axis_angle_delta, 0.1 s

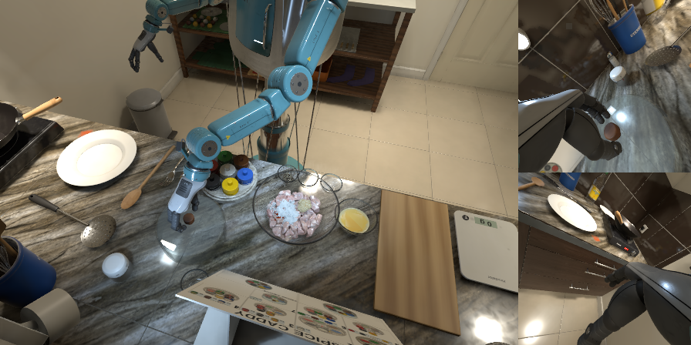R 382 -405 103, 0 0 -100, 100 0 0, 96, tips 15 -12 123, 21 106 124, 4 106 125. L 626 364 98, -1 0 -100, -92 -39 1, 46, tips 15 -16 124, 24 -77 126, 6 -77 126. Base. Camera 724 812 796, -38 -50 -78, -79 62 -1

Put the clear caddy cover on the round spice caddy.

right position: 0.0 0.0 0.0
left position: 0.0 0.0 -1.1; rotation: 0.10 -0.99 -0.10 0.1; gripper: 4.6; thumb: 0.0 0.0 0.0; middle: 0.0 0.0 0.0
